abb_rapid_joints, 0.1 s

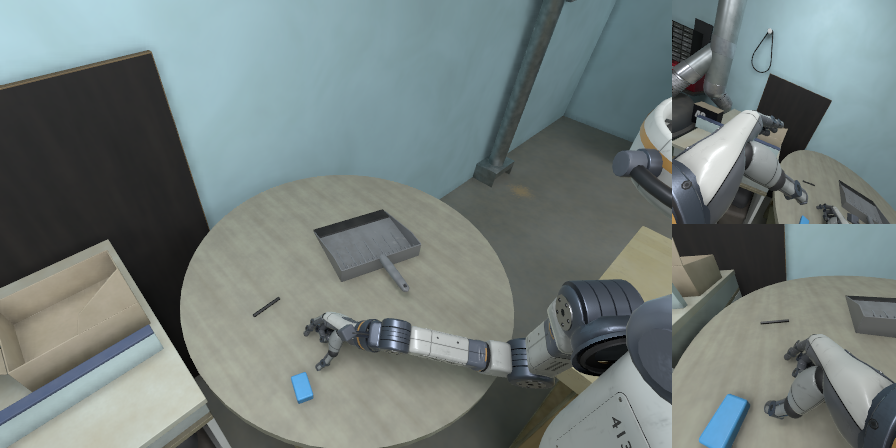R joints -8 12 8 108 -9 -53 80, 466 -302 17, 57 26 -78, 42 -91 1, 49, tips 15 3 125, 15 90 125, 6 43 74, -10 40 66, -22 39 60. L joints 57 13 3 84 74 -84 27, 542 66 417, -10 -91 -39, -94 22 -26, 96, tips 15 12 123, 21 -106 124, 4 -106 125, -13 -107 122, -28 -104 102. Torso joints 661. Camera 394 122 826, 4 -72 -70, -100 -7 1
T_ROB_R: MoveAbsJ [-8.3,11.7,7.8,108.1,-8.5,-52.8,79.9], vmax, fine, tool0;
T_ROB_R: g_MoveTo 48.6;
T_ROB_R: Set_thumb [15.3,3.3,124.5];
T_ROB_R: Set_index [14.9,90.4,125.5];
T_ROB_R: Set_middle [6.3,43.4,74.2];
T_ROB_R: Set_ring [-9.8,40.3,66.4];
T_ROB_R: Set_little [-21.6,39.3,60.1];
T_ROB_L: MoveAbsJ [56.8,12.9,3.4,83.5,73.9,-83.6,27.0], vmax, fine, tool0;
T_ROB_L: g_MoveTo 96.0;
T_ROB_L: Set_thumb [15.0,12.0,123.1];
T_ROB_L: Set_index [21.1,-105.6,124.2];
T_ROB_L: Set_middle [4.0,-106.2,125.3];
T_ROB_L: Set_ring [-12.6,-106.9,121.5];
T_ROB_L: Set_little [-28.1,-104.4,102.2];
Set_torso [660.9];

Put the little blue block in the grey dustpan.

T_ROB_R: MoveAbsJ [-8.1,12.0,8.0,110.0,-7.9,-55.0,79.3], vmax, fine, tool0;
T_ROB_R: g_MoveTo 48.8;
T_ROB_R: Set_thumb [15.3,3.9,124.4];
T_ROB_R: Set_index [14.9,91.1,125.4];
T_ROB_R: Set_middle [6.3,43.3,73.5];
T_ROB_R: Set_ring [-9.8,39.6,65.9];
T_ROB_R: Set_little [-20.8,39.4,59.3];
